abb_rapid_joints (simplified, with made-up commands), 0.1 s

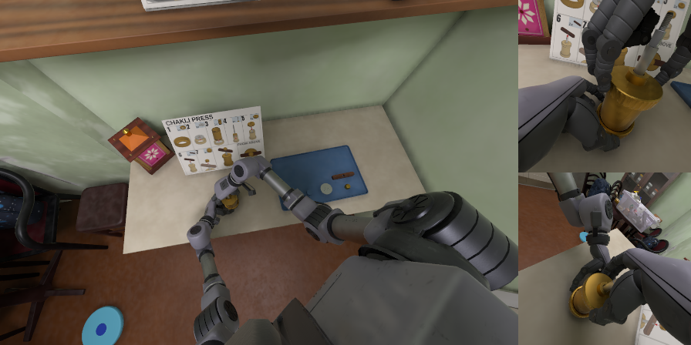R joints 7 1 80 -144 77 103, 437 -74 102, -1 -1 -100, 32 95 -1, 66, tips 14 6 124, 24 87 125, 5 86 125, -12 41 61, -27 38 55. L joints 11 -9 37 -113 39 133, 442 -57 11, -22 -68 -69, -97 24 8, 42, tips 15 -8 124, 24 -85 126, 5 -45 63, -12 -43 56, -28 -40 51. Torso joints 626. Base. Camera 201 -38 913, 26 -25 -93, -68 -73 0
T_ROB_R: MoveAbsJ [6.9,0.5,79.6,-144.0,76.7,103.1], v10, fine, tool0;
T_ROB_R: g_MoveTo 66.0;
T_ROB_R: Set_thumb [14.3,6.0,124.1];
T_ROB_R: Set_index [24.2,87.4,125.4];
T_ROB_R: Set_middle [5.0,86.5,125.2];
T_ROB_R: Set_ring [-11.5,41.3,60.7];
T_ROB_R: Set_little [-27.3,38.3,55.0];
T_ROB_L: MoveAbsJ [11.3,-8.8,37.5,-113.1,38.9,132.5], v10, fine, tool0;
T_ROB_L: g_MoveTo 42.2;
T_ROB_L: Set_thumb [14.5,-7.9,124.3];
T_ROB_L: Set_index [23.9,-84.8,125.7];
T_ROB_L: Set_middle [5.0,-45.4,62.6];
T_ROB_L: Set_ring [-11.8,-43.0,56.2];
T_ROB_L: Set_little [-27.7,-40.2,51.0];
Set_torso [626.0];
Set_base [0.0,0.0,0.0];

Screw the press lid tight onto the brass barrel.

T_ROB_R: MoveAbsJ [-0.8,-2.0,89.8,-154.0,63.9,128.0], v500, fine, tool0;
T_ROB_R: g_MoveTo 50.9;
T_ROB_R: Set_thumb [16.3,10.0,124.1];
T_ROB_R: Set_index [24.2,86.6,125.4];
T_ROB_R: Set_middle [5.0,84.5,125.2];
T_ROB_R: Set_ring [-11.5,41.1,62.0];
T_ROB_R: Set_little [-27.3,38.4,55.4];
T_ROB_L: MoveAbsJ [11.2,-8.7,37.6,-113.1,38.8,132.5], v10, fine, tool0;
T_ROB_L: g_MoveTo 27.3;
T_ROB_L: Set_thumb [18.9,-38.6,119.3];
T_ROB_L: Set_index [20.9,-54.9,119.7];
T_ROB_L: Set_ring [-11.6,-42.6,55.5];
T_ROB_L: Set_little [-27.6,-40.3,51.0];
Set_base [0.0,0.1,0.0];
